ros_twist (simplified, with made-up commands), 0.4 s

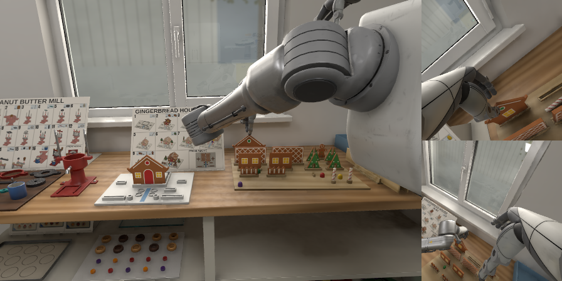R 539 -55 1395, 17 28 -94, 98 4 19, 104, tips 9 -10 133, 25 112 135, 7 113 135, -11 113 131. L 767 125 1006, 5 -1 -100, -98 21 -6, 28, tips 15 -29 135, 26 -73 135, 7 -72 135, -11 -44 72. Base. Camera -309 477 1281, 95 -15 -27, -16 -99 -2

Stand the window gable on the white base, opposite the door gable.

right_twist: {linear: {x: 0.000, y: 0.000, z: 0.000}, angular: {x: 0.00, y: 0.00, z: 0.00}}
right_gripper: {position: 0.104}
right_thumb: {thumb_x: 0.000, thumb_y: 0.000, thumb_z: 0.000}
right_index: {index_x: 0.000, index_y: 0.000, index_z: 0.000}
right_middle: {middle_x: 0.000, middle_y: 0.000, middle_z: 0.000}
right_ring: {ring_x: 0.000, ring_y: 0.000, ring_z: 0.000}
left_twist: {linear: {x: 0.000, y: 0.003, z: -0.002}, angular: {x: 0.00, y: 0.00, z: 0.00}}
left_gripper: {position: 0.027}
left_thumb: {thumb_x: 0.001, thumb_y: -0.005, thumb_z: 0.000}
left_index: {index_x: 0.000, index_y: 0.000, index_z: 0.000}
left_middle: {middle_x: 0.000, middle_y: 0.000, middle_z: 0.000}
left_ring: {ring_x: 0.000, ring_y: 0.000, ring_z: 0.000}
cmd_vel: {linear: {x: 0.000, y: 0.000}, angular: {z: 0.000}}
